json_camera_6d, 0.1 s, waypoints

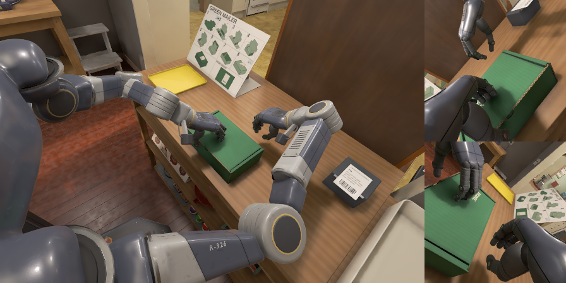R 175 -28 707, -7 49 87, -61 -71 35, 20, tips 16 34 121, 21 67 124, 4 70 124, -12 76 122, -27 77 109. L -12 1 695, 1 57 82, -93 30 -20, 66, tips 15 -7 124, 21 -88 125, 3 -88 125, -12 -87 122, -27 -89 109. Base. Camera 1485, 7 -63 -77
{"right": {"position": [0.175, -0.028, 0.707], "rotation": [-0.788, 0.506, -0.352, -0.612, -0.710, 0.349], "gripper": 0.020, "thumb": [0.016, 0.034, 0.121], "index": [0.021, 0.067, 0.124], "middle": [0.004, 0.070, 0.124], "ring": [-0.012, 0.076, 0.122], "little": [-0.027, 0.077, 0.109]}, "left": {"position": [-0.012, 0.001, 0.695], "rotation": [0.356, 0.765, -0.537, -0.935, 0.297, -0.196], "gripper": 0.066, "thumb": [0.015, -0.007, 0.124], "index": [0.021, -0.088, 0.125], "middle": [0.003, -0.088, 0.125], "ring": [-0.012, -0.087, 0.122], "little": [-0.027, -0.089, 0.109]}, "base": [0.000, 0.000, 0.000]}

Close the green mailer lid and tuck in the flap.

{"right": {"position": [0.177, -0.028, 0.705], "rotation": [-0.789, 0.504, -0.353, -0.610, -0.711, 0.350], "gripper": 0.039, "thumb": [0.015, 0.019, 0.124], "index": [0.021, 0.074, 0.125], "middle": [0.004, 0.075, 0.125], "ring": [-0.012, 0.075, 0.122], "little": [-0.027, 0.076, 0.109]}, "left": {"position": [-0.012, 0.002, 0.697], "rotation": [0.351, 0.766, -0.538, -0.936, 0.283, -0.207], "gripper": 0.067, "thumb": [0.015, -0.006, 0.124], "index": [0.021, -0.088, 0.125], "middle": [0.005, -0.089, 0.126], "ring": [-0.012, -0.088, 0.121], "little": [-0.028, -0.090, 0.109]}, "base": [0.000, 0.000, 0.000]}
